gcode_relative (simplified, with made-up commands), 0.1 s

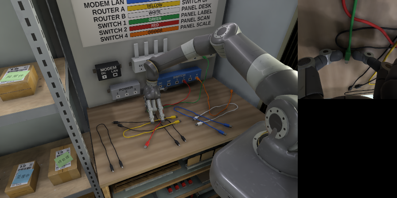R 713 -20 5, -5 16 -99, -97 24 8, 21, tips 0 -23 157, 30 125 157, 0 21 160, -30 125 157. Base. Camera 2 438 711, 68 -44 -59, -56 -82 -4

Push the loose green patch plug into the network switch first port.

G91 G1 X0.0 Y0.0 Z0.0 A0.0 B0.0 C0.0 S16.7
M100 (thumb) 0.0 2.6 -0.3
M100 (middle) 0.0 -4.7 -0.2
